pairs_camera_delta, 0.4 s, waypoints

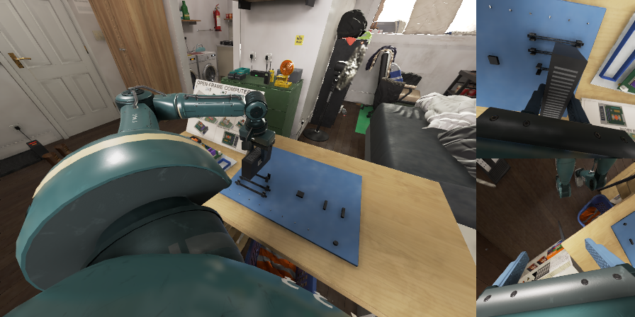R 397 248 15, 0 76 65, -54 -55 64, 110. L 73 -12 593, 13 64 76, -80 -39 46, 40. Base. Head 57 40. Camera 495, 0 -77 -64

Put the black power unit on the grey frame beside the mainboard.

R: position x=+0 y=+0 z=+0 rotation rx=+0.0 ry=+0.0 rz=-0.1 | L: position x=-148 y=-9 z=+22 rotation rx=-0.1 ry=+1.2 rz=+1.0 grip=-40 | base forward=+0 left=+0 turn_left=+0.0
